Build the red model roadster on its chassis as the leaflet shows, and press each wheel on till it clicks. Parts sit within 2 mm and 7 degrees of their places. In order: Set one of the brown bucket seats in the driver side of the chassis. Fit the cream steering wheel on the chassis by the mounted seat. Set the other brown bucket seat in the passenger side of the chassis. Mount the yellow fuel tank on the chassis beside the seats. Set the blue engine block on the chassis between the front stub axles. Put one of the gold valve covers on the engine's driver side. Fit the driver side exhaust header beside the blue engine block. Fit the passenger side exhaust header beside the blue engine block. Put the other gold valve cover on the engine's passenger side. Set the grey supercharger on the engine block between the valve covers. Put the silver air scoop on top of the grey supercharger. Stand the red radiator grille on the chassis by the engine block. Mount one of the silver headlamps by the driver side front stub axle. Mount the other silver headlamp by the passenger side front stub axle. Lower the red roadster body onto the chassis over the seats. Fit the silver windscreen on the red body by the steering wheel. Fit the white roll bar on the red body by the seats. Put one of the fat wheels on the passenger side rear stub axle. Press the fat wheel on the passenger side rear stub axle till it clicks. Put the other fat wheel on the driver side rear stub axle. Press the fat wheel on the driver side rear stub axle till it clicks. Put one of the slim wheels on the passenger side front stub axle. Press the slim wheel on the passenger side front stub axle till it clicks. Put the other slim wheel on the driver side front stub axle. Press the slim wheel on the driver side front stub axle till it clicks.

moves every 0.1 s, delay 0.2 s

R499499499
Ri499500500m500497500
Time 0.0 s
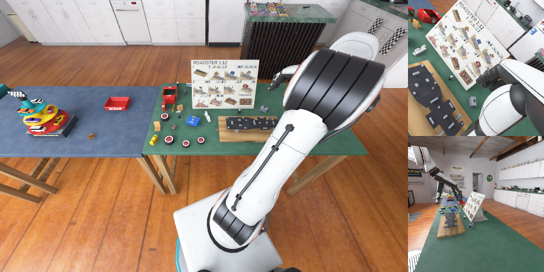C552 R594622406500600500461500592136t521485675i530648677m506649678r482650673l460647646e546539301

Ri497500500m500473498r500485502l500497502
Ri494500500m501438479r501441491l502469509
Ri493500499m502424446r502417458l509424494
Rm503446440r503431425l510414454
Rm502478458r502469435l506446436
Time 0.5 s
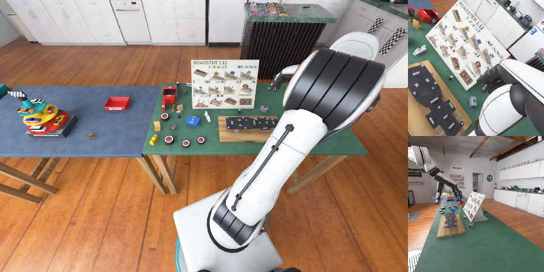C552 R594622406500600500461500592118t521485675i525648677m506600666r483607670l462626654e546539301

Rl501487452
Rm500498491r501500492l499502479
Ri500501500m500500493r501500497l501502491
R491502502t500506501i500496500m500500495
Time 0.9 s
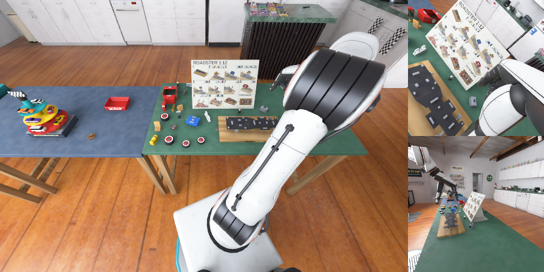C552 R594622406500600500461500592097t521484675i522643678m509562612r485557596l469555591e546539301

R477506507500500501500t500511501i500490500
R461510511500500502500t500513501i500488500
R449513515500500503500t500513500i500489499
R443513517500501504500t500512500i500488500
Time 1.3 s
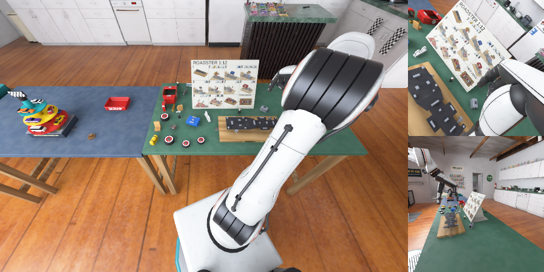C552 R588624408499600500461500592084t522493676i522635678m509562606r486557594l470556585e543538301

R440514518500501505500t500512500i500488500
R440515517500501505500t500513500i500487500
R441515517501501506500t500512500i500488500
R441515518501501507500t500511500i500488500
